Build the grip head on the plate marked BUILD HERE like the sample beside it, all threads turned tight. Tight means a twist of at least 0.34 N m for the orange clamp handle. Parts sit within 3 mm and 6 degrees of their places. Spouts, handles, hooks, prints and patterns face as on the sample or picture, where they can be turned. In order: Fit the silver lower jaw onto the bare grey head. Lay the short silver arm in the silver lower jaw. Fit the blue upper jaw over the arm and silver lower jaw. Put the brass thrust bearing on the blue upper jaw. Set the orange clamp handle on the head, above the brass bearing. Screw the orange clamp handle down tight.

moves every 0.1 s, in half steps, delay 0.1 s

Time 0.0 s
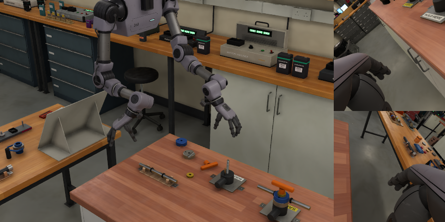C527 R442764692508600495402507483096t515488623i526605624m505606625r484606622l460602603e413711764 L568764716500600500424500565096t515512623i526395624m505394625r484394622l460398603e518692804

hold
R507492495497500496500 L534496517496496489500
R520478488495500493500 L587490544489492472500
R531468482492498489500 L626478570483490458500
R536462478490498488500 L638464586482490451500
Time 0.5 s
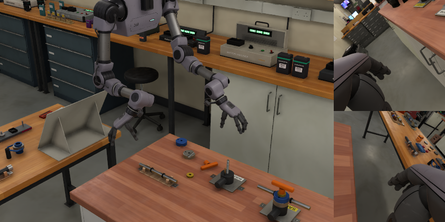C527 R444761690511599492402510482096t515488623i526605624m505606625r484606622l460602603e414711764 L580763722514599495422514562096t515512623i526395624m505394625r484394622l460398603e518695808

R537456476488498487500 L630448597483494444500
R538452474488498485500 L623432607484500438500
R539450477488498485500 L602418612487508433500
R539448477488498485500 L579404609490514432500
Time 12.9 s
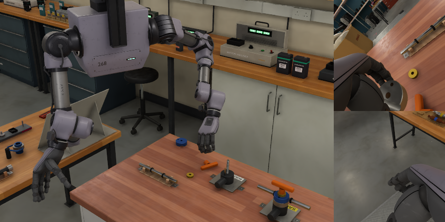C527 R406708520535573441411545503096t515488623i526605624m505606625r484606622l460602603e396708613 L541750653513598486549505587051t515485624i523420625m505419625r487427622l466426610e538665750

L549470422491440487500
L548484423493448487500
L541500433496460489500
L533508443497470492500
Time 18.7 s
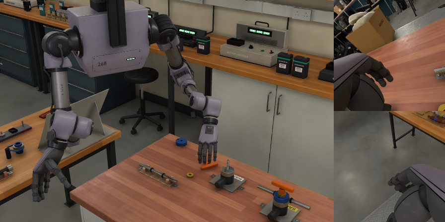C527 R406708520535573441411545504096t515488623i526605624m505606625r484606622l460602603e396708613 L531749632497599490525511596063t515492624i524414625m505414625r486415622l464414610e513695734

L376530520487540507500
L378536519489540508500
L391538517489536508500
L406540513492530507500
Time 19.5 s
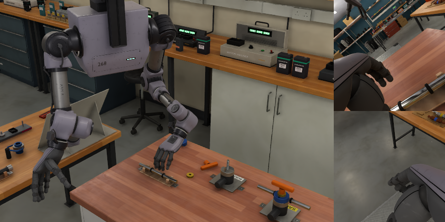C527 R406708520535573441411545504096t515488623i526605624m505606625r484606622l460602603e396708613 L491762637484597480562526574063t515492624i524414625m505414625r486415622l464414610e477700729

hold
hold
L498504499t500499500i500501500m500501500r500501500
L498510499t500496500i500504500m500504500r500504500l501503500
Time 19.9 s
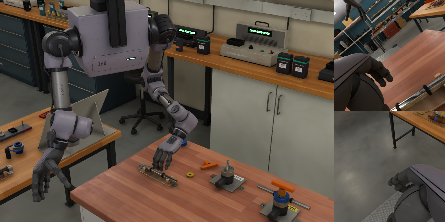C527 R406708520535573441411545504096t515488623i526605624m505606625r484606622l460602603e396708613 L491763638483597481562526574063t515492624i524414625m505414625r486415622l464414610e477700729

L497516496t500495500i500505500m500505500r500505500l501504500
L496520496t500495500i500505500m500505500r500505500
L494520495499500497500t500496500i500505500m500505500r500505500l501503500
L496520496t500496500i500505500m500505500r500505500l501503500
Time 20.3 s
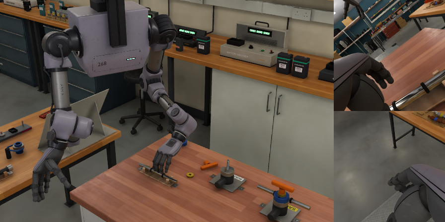C527 R406708520535573441411545504096t515488623i526605624m505606625r484606622l460602603e396708613 L490766637483597481563526574052t516487624i524420625m505420625r486420622l465419610e476701727

L497518496t499496500i500505500m500505500r500505500l501503500
L501516498t499496500i500505500m500505500r500505500l501503500
L500514500t500496500i500505500m500505500r500505500l501503500
L500514500t500496500i500505500m500505500r500505500l501503500
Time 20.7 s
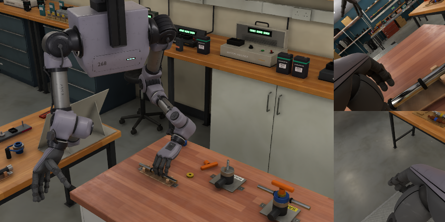C527 R406708520535573441411545504096t515488623i526605624m505606625r484606622l460602603e396708613 L489770636484597480563526574042t515483624i523426625m505426625r487426622l466423610e475701725

L500514500t500496500i500505500m500505500r500505500l501503500
L500512500t500496500i500505500m500505500r500505500l501503500
L500508500t500495500i500505500m500505500r500505500l501503500
L500504500t500495500i500505500m500505500r500505500l501503500
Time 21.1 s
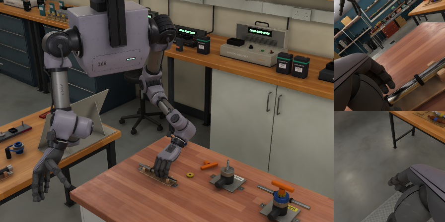C527 R406708520535573441411545504096t515488623i526605624m505606625r484606622l460602603e396708613 L489773636484597480563526574031t515478624i522432625m505432625r487432622l466426610e475702725

L500502500t500495500i500505500m500505500r500505500l501504500
Lt500495500i499505500m500505500r500505500l501504500
Lt500495500i499505500m500506500r500505500l501505500
Lt500495500i499506500m500500499r500505500l501506500
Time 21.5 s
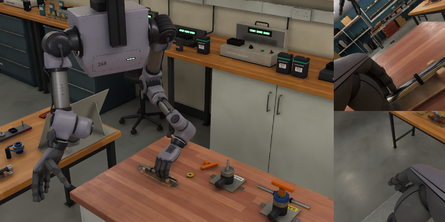C527 R406708520535573441411545504096t515488623i526605624m505606625r484606622l460602603e396708613 L489773636484597480563526574019t515472625i522438626m505438626r488439622l467431610e476702724

Lt500495500i499506500r500505500l501506500
Lt500500499i499506500r500505500l501506500
Lt500495499i500503499m500503500r500502499l502507500
Lt501488496i500506497m500505499r500503499l502508499
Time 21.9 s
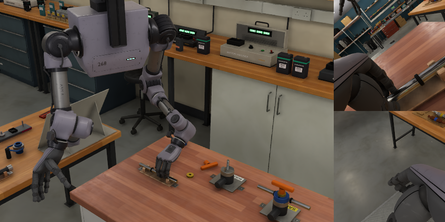C527 R406708520535573441411545504096t515488623i526605624m505606625r484606622l460602603e396708613 L489773636484597480563526574015t515470625i521443626m505438625r488443623l469439610e476702724

Lt502480494i499508496m500506499r500504499
Lt502480493i499509496m500505498r500503499
Lt502481494r500504498l500501500
Li499510496m500505498r500505498
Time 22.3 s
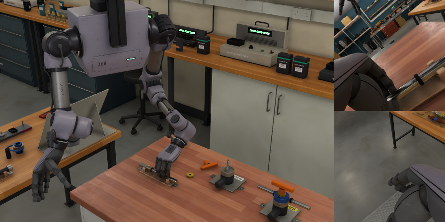C527 R406708520535573441411545504096t515488623i526605624m505606625r484606622l460602603e396708613 L489773636484597480563526573012t515468624i521443625m505440625r488442622l470445609e475702724

L500498500r500504498
L500492500
L502486501
L512474504499500502500
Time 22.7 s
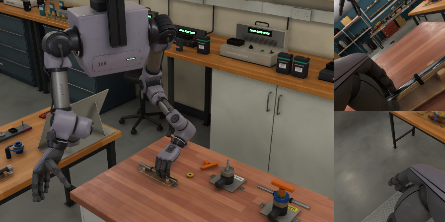C527 R406708520535573441411545504096t515488623i526605624m505606625r484606622l460602603e396708613 L489772636484597480563526573012t515468624i521443625m505440625r488443622l470446609e475702725

L525466508
L547462517496500504500r500502499
L569462524495500506500
L594464532492500507500
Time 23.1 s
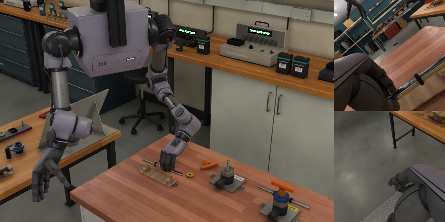C527 R406708520535573441411545503096t515488623i526605624m505606625r484606622l460602603e396708613 L496765639482596478562529573011t515468624i521443625m505440625r488443621l470446609e483700730

L610470535488500510500
L617474539488500510500
L621474539490500511500
L616474536490500511500
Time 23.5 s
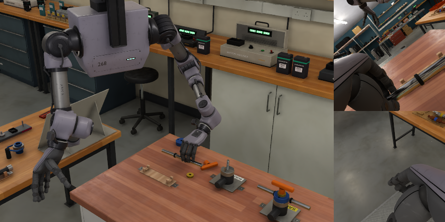C527 R406708520535573441411546504096t515488623i526605624m505606625r484606622l460602603e396708613 L519759646476593471561537570011t515468624i521443625m505440625r488443621l470446609e522686742

L619476531490500511500
L617480512488500510500
L608484490488500510500
L603492465491500509500
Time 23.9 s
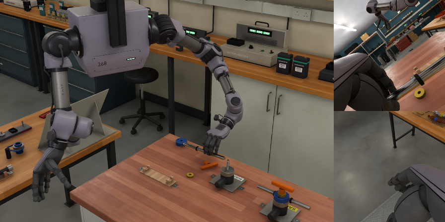C527 R406708520535573441411545504096t515488623i526605624m505606625r484606622l460602603e396708613 L544754651470588464558547567011t515468624i521443625m505440625r488443621l470446609e548670738

L601500446492500507500
L588508432492500507500
L572512429495500506500
L548516432497500505500
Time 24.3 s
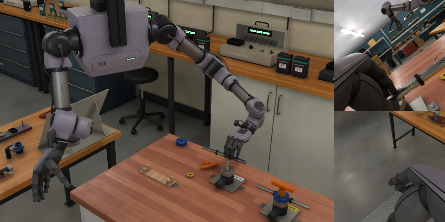C527 R406708520535573441411545504096t515488623i526605624m505606625r484606622l460602603e396708613 L564754639465584458555555563011t515468624i521443625m505440625r488443621l470446609e550681722

L524514445498500504500
L506512462i499509497r500501500
L496508478
L494506490
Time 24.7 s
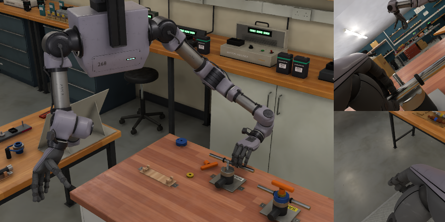C527 R406708520535573441411545504096t515488623i526605624m505606625r484606622l460602603e396708613 L569757629463582457554557562011t515468624i521443625m505440625r488443621l470446609e549688705

hold
hold
hold
hold
L498502499500502500500
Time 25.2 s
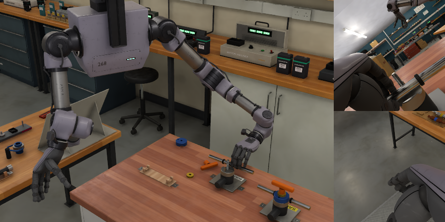C527 R406708520535573441411545504096t515488623i526605624m505606625r484606622l460602603e396708613 L568757628463582457554557563011t515468624i521443625m505440625r488443622l470446609e549689704

L497508496500504500500
L495512493502506501500
L495514493
L497514496502502501500
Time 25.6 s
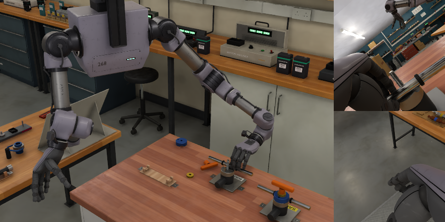C527 R406708520535573441411545504096t515488623i526605624m505606625r484606622l460602603e396708613 L567759627462583459556556561011t515468624i521443625m505440625r488443622l470446609e548690701

L500510500
L501504498
hold
hold
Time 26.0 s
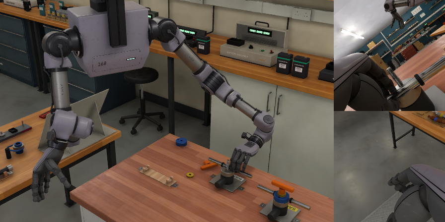C527 R406708520535573441411545504096t515488623i526605624m505606625r484606622l460602603e396708613 L567761627461583459556556561011t515468624i521443625m505440625r488443622l470446609e548691698

hold
Lt501490497i500505498m500502499
Lt501500500i500501500m500501500r500501500
Lt500501500i500499500m500499500r500499500l500499500
Li500499500
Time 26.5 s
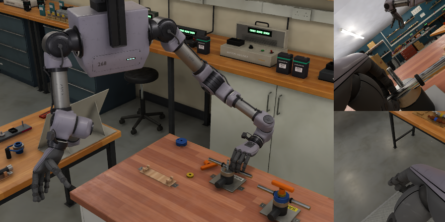C527 R406708520535573441411545504096t515488623i526605624m505606625r484606622l460602603e396708613 L567761627461583459556556561013t515469624i521443625m505440625r488443622l470446609e548691698

Lt500500499i500499500m500498500r500498500l500498500
Li500498500m500498500r500498500l500498500
Lt500504500i500495500m500495500r499494500l499495500
Lt500507500i501489500m500492500r499490500l498488500
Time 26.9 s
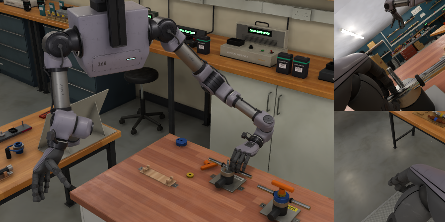C527 R406708520535573441411545504096t515488623i526605624m505606625r484606622l460602603e396708613 L567761627461583459556556561016t515471624i521441626m505438625r488441622l470444609e548691698

L500498500t500509500i501487500m500489500r499490500l498489501
L502488501t500510500i501487500m500489500r499489500l497485500
L502474501502500496500t500510500i501489500m500489500r499488500l497487500
L501458507508500493500t500511500i501489500m500489500r499487500l498488500
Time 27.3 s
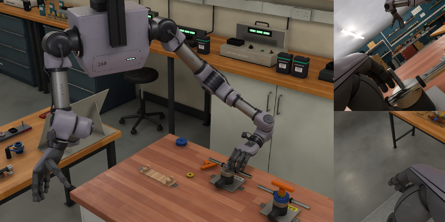C527 R406708520535573441411545504096t515488623i526605624m505606625r484606622l460602603e396708613 L567760627461583459556556561037t515480624i523428626m505427625r487429622l467431610e548691699

L500446513513500487500t500511500i501489500m500489500r499488500l497488500
L490444529520506483500t500511500i501489500m500489500r499489500l498491500
L476454548522514484500t500509500i501491500m500491500r499491500l499493499
L459478569520522488500t500505500m500495500l499496499
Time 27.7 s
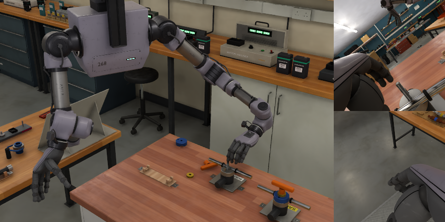C527 R406708520535573441411545503096t515488623i526605624m505606625r484606622l460602603e396708613 L567750631469590469561544565065t515493624i524414626m505413625r486414622l464414610e551684714

L444498584516532490500l499496499
L434512595516536495500
L432518598516538495500
L431520602516538495500
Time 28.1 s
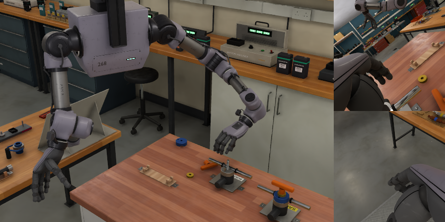C527 R406708520535573441411545503096t515488623i526605624m505606625r484606622l460602603e396708613 L556749648472595487577530556075t515498624i525409626m505408625r485408622l463409608e553674726

L432520600514538494500
L432522600514538494500
L431522602513538491500
L429520601514538489500
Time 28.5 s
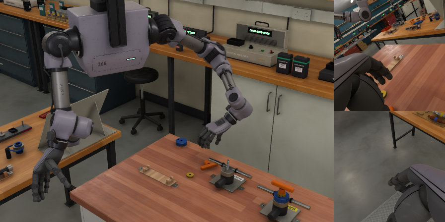C527 R406708520535573441411545504096t515488623i526605624m505606625r484606622l460602603e396708613 L541753671476597506591521535075t515498624i525408626m505408625r485408622l463409608e551668735

L428520603514538489500
L427524600513536488500
L431530597511536488500
L438534587511536488500
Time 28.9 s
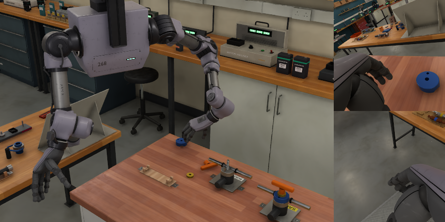C527 R406708520535573441411545504096t515488623i526605624m505606625r484606622l460602603e396708613 L526758693488597520599511510075t515498624i525408626m505408625r485408622l463409608e541667745

L447536574509532487500
L460532553508526488500
L473526536506518492500
L485518517504510496500
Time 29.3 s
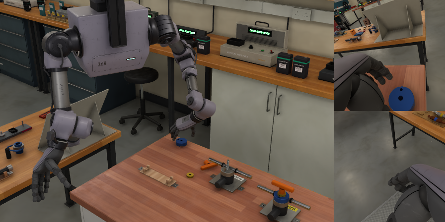C527 R406708520535573441411545504096t515488623i526605624m505606625r484606622l460602603e396708613 L515765709502596527599502487075t515498624i525408626m505408625r485408622l463409608e515678753

hold
L500502500
L500500500500500500500
L500500500t500499500i500499500m500501500l500501500
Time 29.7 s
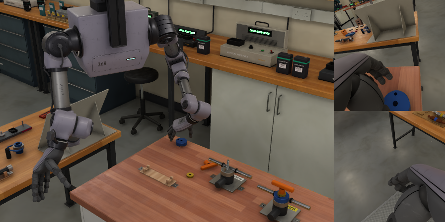C527 R406708520535573441411545504096t515488623i526605624m505606625r484606622l460602603e396708613 L513767711505596529598500482075t515498624i525408626m505408625r485408622l463409608e507681752

L500504500t500495500i500502500m500504500r500504500l501504501
L501510498t500494500i500504500m500505500r500505500l501504501
L498520499t500494500m500505500r500505500l501503500
L498526499t500495500i500504500m500505500r500505500l500500499
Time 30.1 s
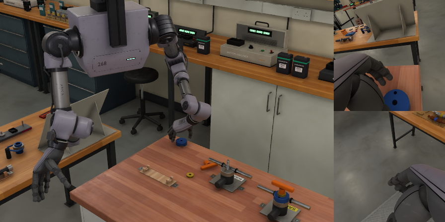C527 R406708520535573441411545504096t515488623i526605624m505606625r484606622l460602603e396708613 L513768711505596529598500482067t515494624i524411626m505412625r486412622l464417611e506682752

L500528500t500495500i500504500m500505500r500505500l500499498
L501526498t500495500i500504500m500505500r500505500l499497498
L500518500t500496500i500504500m500505500r500505500
L500510500t500496500i500504500m500505500r500505500l500502499
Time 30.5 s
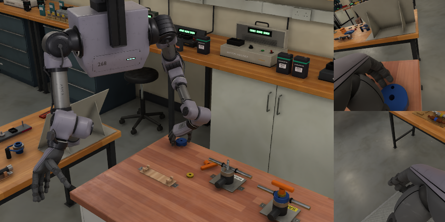C527 R406708520535573441411545504096t515488623i526605624m505606625r484606622l460602603e396708613 L513774711505596529598500482056t515488624i524416626m505418625r486418622l464417610e503686749

L500506500t500501500i500504500m500499500r500505500l501505500
Li500505500m500499500r500505500l501505500
Lt500499500i500500499m500501500r500502500l501504500
Lt501490500i500503500m500503500
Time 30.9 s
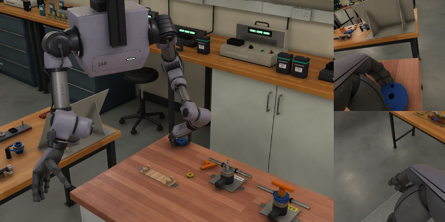C527 R406708520535573441411545504096t515488623i526605624m505606625r484606622l460602603e396708613 L513775711505596529598500482055t515489624i524420626m505418625r487424622l465422609e502687748

Lt501481498i500507499m500505499
Lt501477496i499511499m500506499
Lm500507499
Lt502479496i499513498m500510498r500502500l500502500
